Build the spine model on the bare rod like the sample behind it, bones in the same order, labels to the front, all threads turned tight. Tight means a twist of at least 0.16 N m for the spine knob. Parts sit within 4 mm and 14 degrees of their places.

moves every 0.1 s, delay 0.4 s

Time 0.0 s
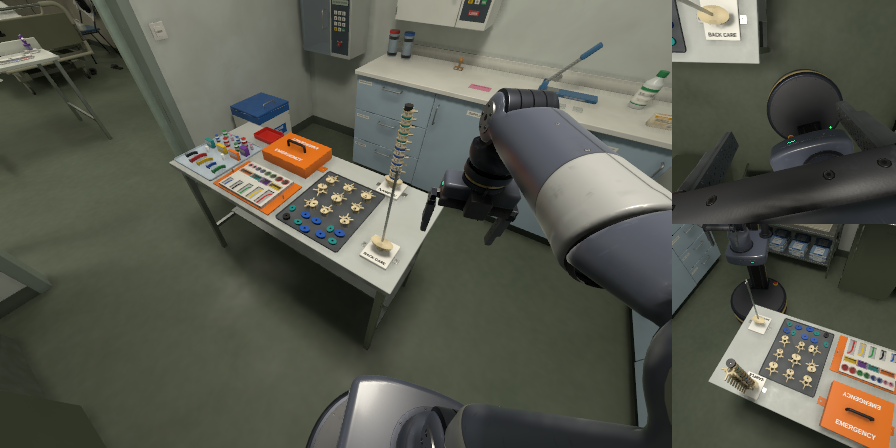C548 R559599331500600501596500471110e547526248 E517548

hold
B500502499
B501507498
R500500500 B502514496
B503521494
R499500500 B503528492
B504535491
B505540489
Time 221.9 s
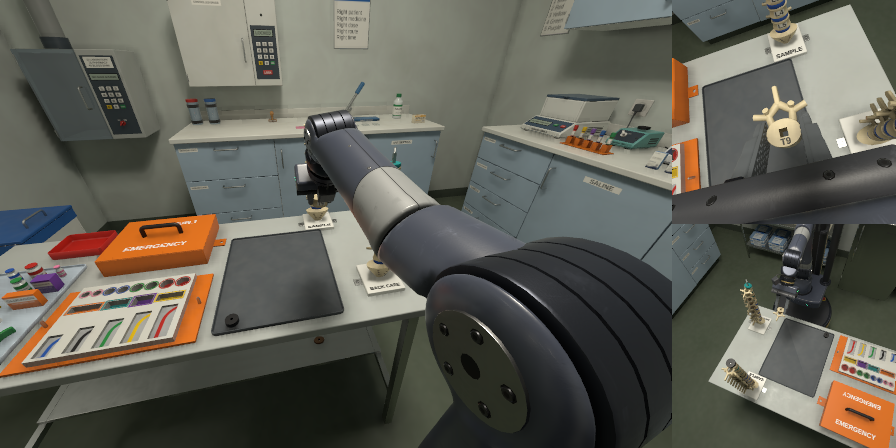C532 R492566388486577563598500521033e528533272 E488532

R535462503
R541469504
R544481504
R542492504
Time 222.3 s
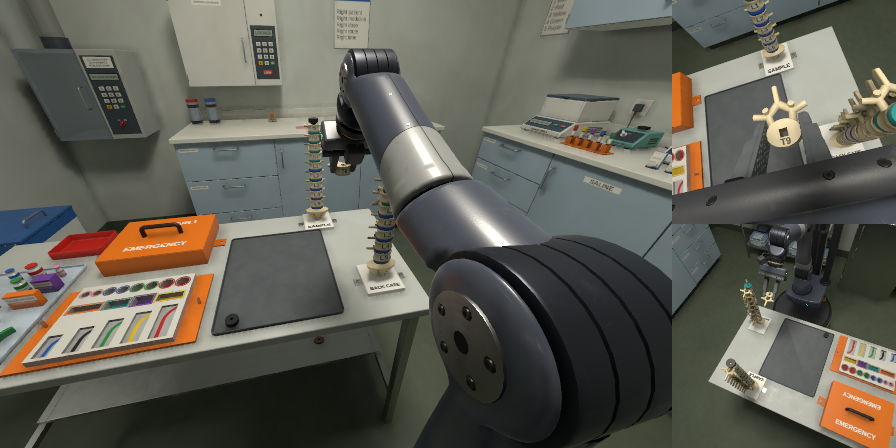C532 R504549389486577563598500521033e528533275 E488532

R533499503
R521502502500499500500
R510501501
hold
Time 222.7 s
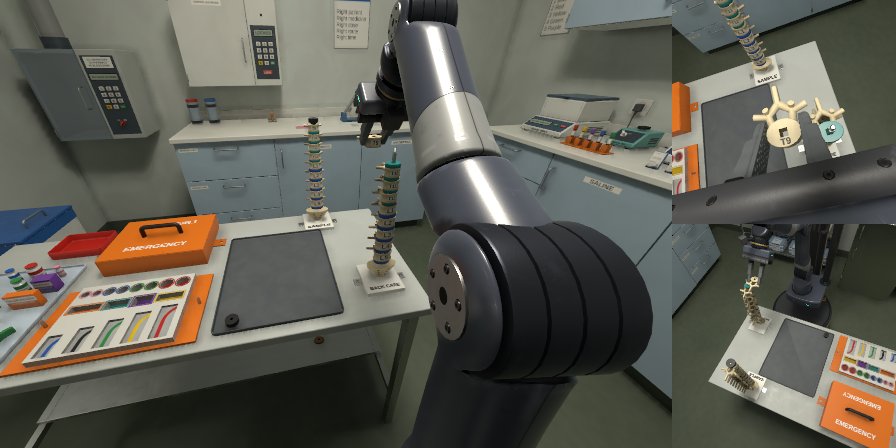C532 R520536391486577563598500521033e530534281 E488532

hold
hold
hold
R499500499
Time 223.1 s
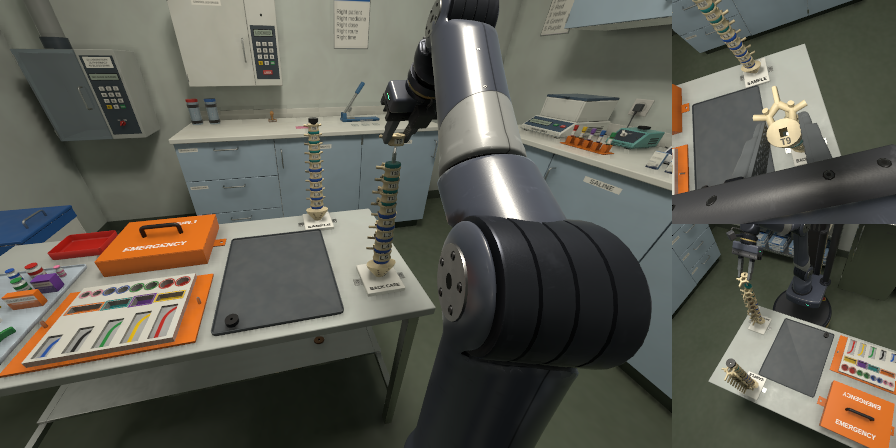C532 R531536392486577562598500522033e532534283 E488532

hold
hold
hold
R500501500
R501503500
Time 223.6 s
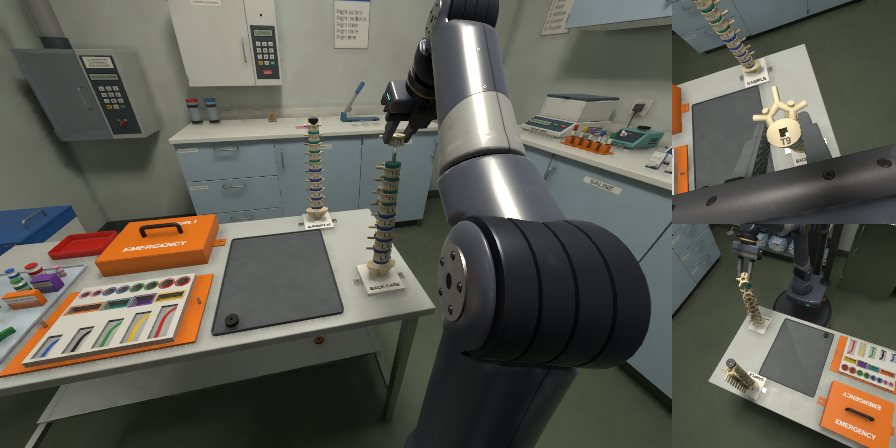C532 R530536392486577563598500522033e532534283 E488532

R501505499
R501506499
R500505500
R500499499500500500500
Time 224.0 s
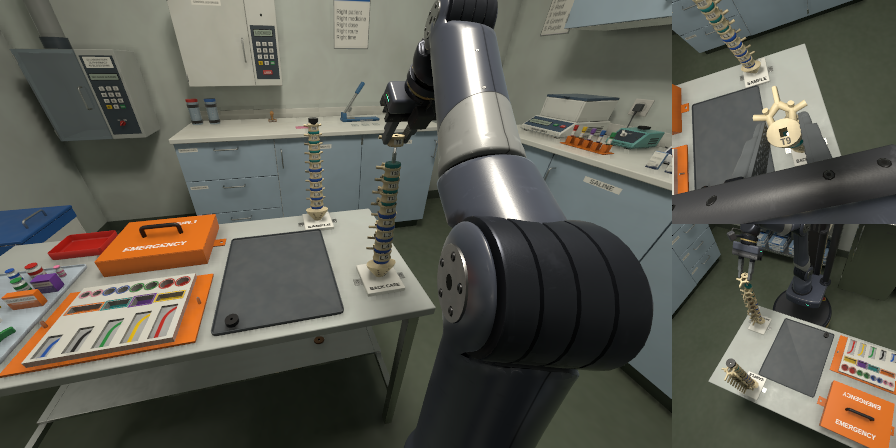C532 R530536392486577563598500522033e532534283 E488532

R500496499
hold
R501500500
hold
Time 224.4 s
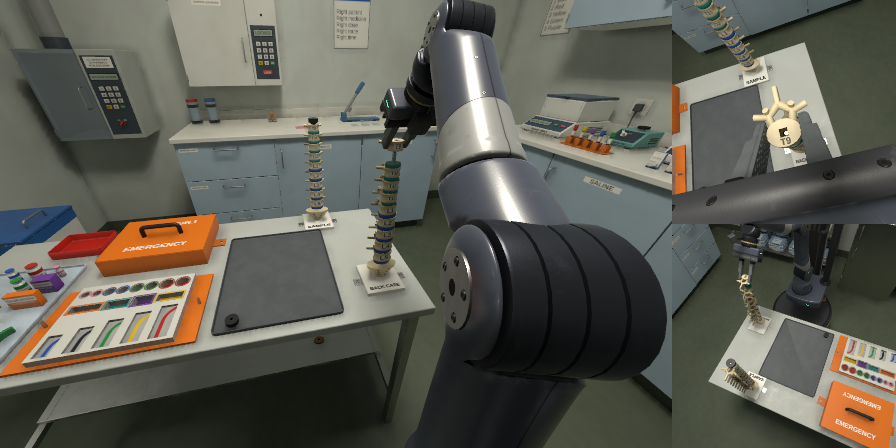C532 R530538392486576563598500522033e532534281 E488532

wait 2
R500498499
R500497499
R500498500
R500499501
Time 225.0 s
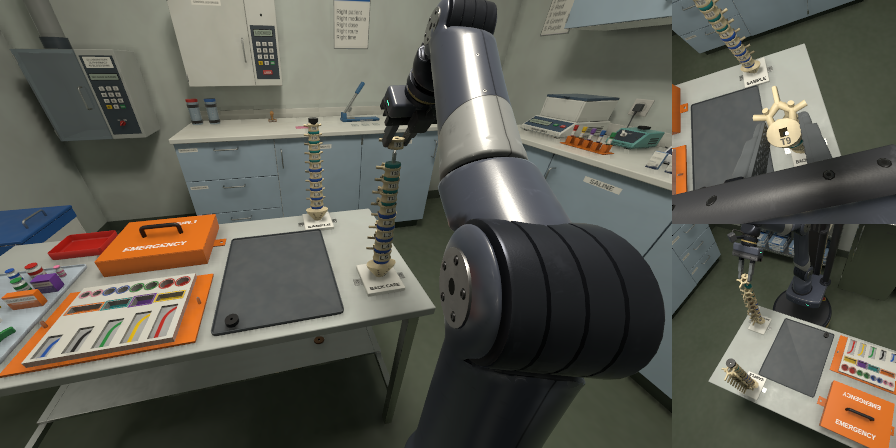C532 R530538392486576563598500522033e532534281 E488532

R500500501
R501502501
R501504500
R500504499
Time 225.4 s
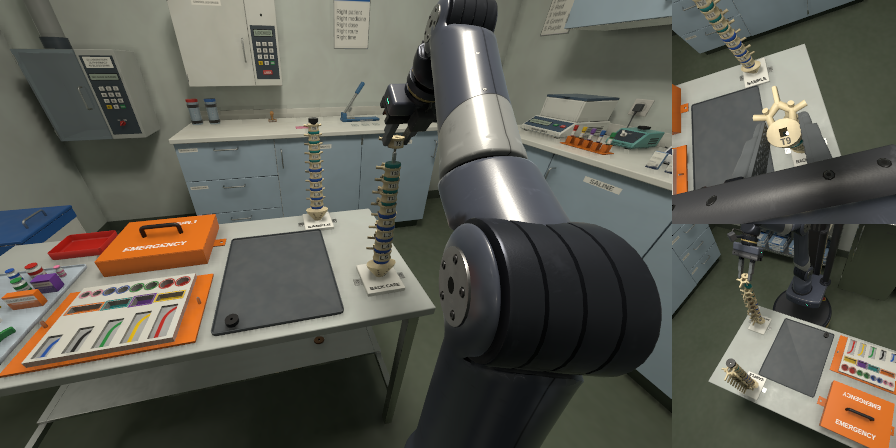C532 R530537392486576563598500522033e532534282 E488532

R500504499
R500503500
R501502500
hold
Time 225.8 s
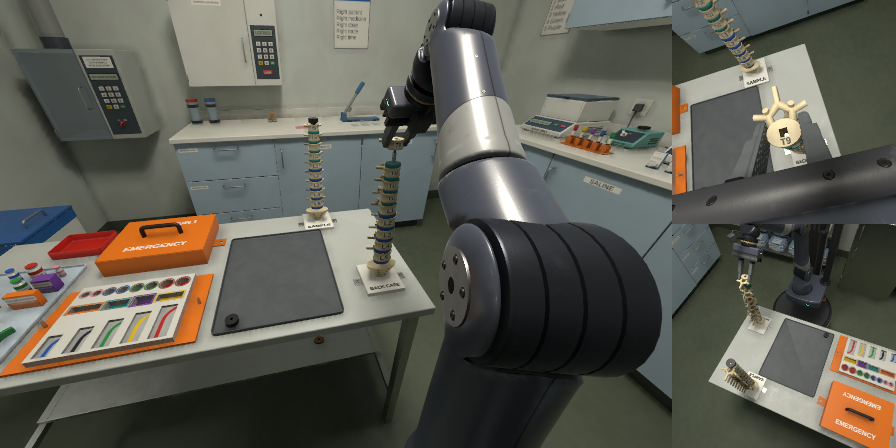C532 R530538392486576563598500522033e532534282 E488532

hold
R500507499
R500513499
R500514499
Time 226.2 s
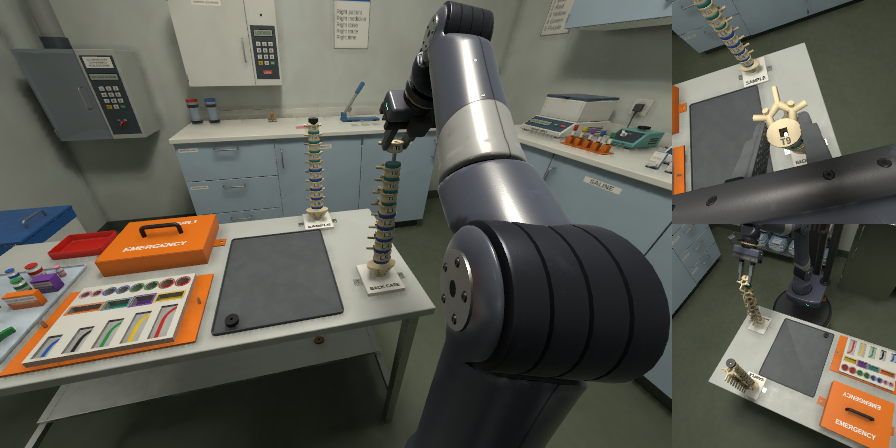C532 R530540392486576563598500522033e532534281 E488532

R500512500500500500510
R500507500500500500509
hold
hold
